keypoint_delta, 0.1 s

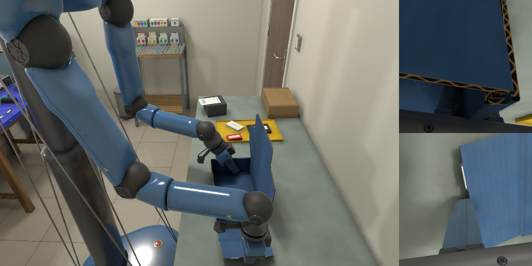R 117 709 420, -1 100 4, -3 -4 100, 0. L 123 720 819, 53 85 2, -4 0 100, 14. Base. Camera 745, -2 55 83, 100 3 0

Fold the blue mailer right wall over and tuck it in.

R502477511500500517500497517 L500513501505497497505497506 B500500500
